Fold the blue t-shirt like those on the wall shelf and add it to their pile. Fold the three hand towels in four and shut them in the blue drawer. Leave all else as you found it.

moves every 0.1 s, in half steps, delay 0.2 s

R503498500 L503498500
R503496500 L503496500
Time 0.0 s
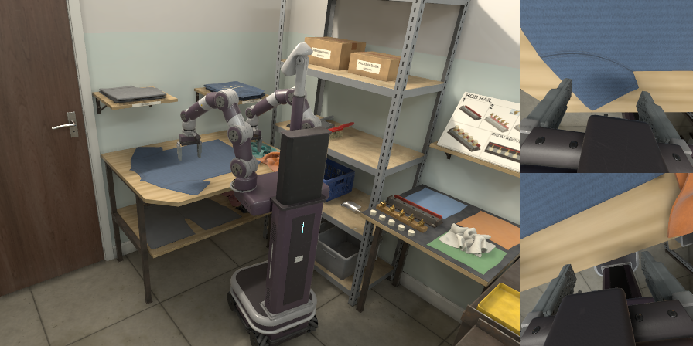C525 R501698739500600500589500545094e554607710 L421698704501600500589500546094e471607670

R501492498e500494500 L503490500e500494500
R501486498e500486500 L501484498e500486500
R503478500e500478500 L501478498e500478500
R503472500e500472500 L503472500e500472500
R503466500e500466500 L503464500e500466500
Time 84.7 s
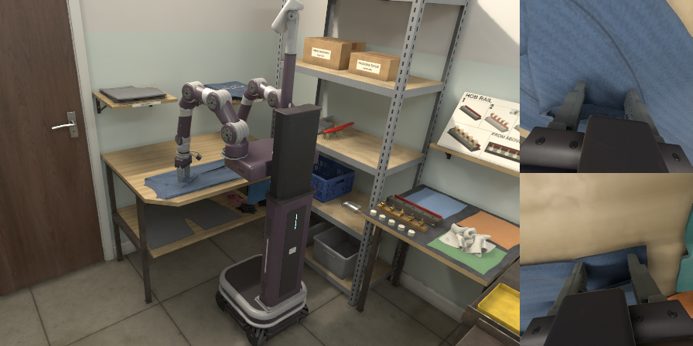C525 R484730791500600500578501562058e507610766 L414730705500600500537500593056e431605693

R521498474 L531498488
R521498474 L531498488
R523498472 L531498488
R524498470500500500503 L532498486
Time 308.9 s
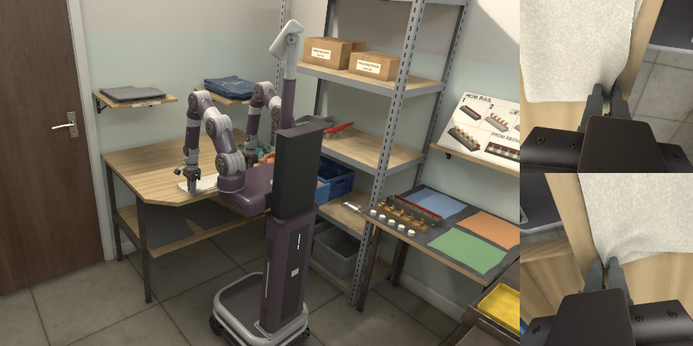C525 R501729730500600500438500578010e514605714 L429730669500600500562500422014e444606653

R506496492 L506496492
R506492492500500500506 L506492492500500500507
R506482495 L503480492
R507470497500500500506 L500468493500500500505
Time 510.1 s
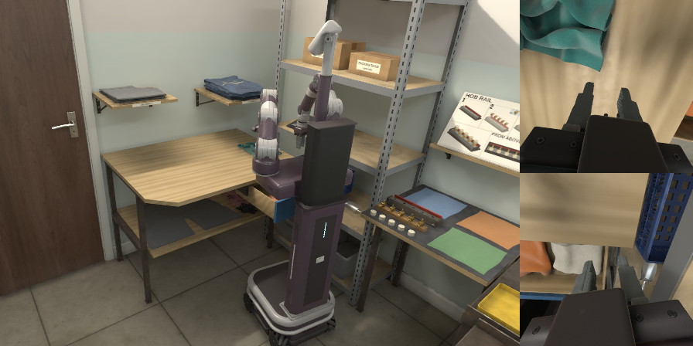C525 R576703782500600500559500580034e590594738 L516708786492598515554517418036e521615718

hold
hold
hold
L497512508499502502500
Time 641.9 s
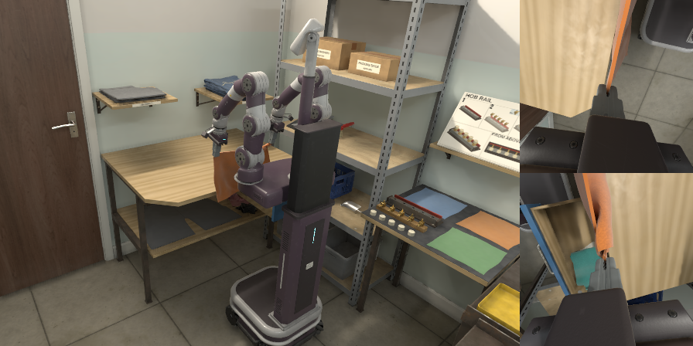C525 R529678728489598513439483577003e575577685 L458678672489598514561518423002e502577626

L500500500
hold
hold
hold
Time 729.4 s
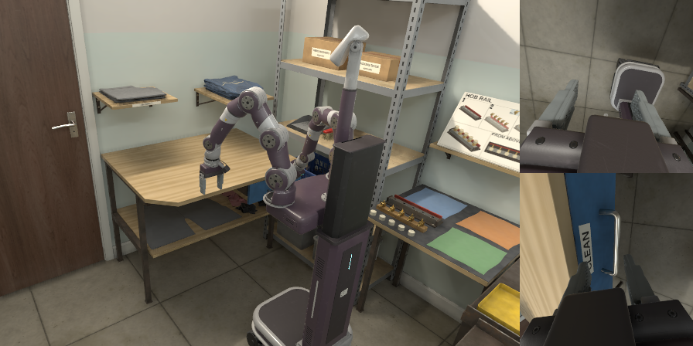C525 R558734736465583544564555447051e589621686 L460699619498600503579500562077e501587599

R530460462497500498517 L501498498500500500507
R530460462497500498500
R528460464497500498508 L501498498500500500503
R525468469 L501498498
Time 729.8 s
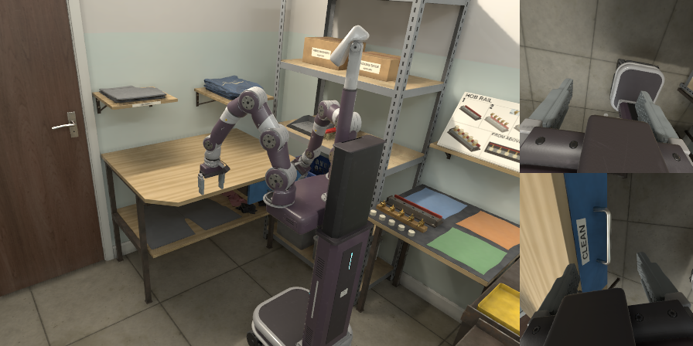C525 R564726729466584543565554446086e593612679 L460699619498600503579499562091e501587599

R518478478
R511488488498500499500
R503496495
hold
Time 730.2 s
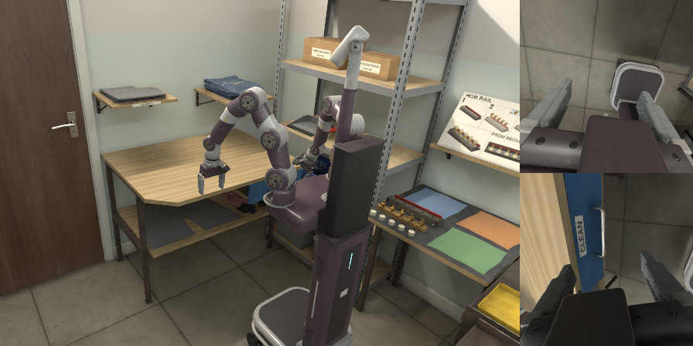C525 R568720723467584542565553446094e596607675 L460698619498600503579499562094e501587599

hold
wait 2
L503500500
L504500501
hold
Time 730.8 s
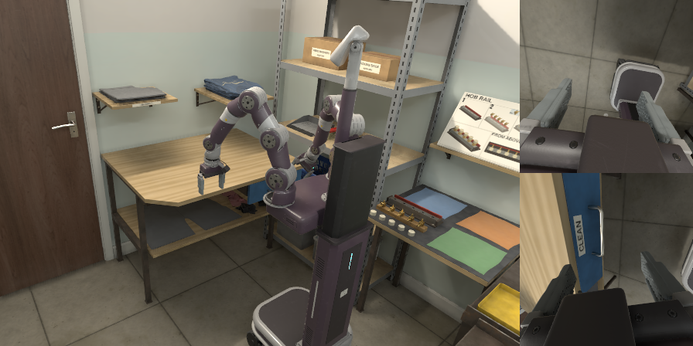C525 R568720723467585542566552445094e596607675 L460699619498600503579499562094e501587599

hold
L501498498
hold
hold
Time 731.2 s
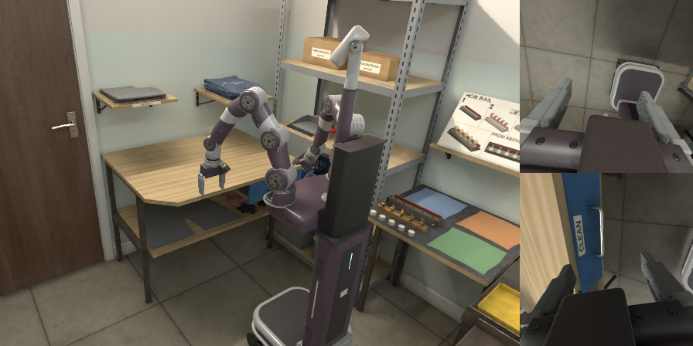C525 R568720723467585542566552445094e596607675 L460699619498600503579499562094e501587599

hold
hold
hold
hold
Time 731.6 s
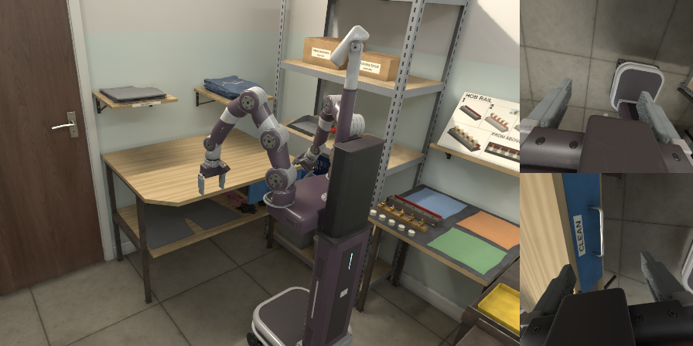C525 R568720723467585542566552445094e596607675 L460699619498600503579499562094e501587599

hold
hold
hold
hold
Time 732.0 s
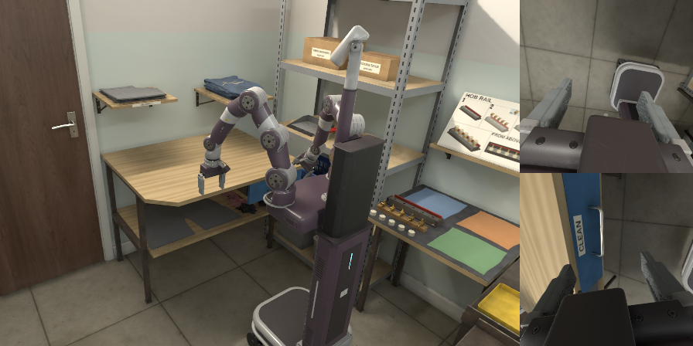C525 R568720723467585542566552445094e596607675 L460699619498600503579499562094e501587599

done
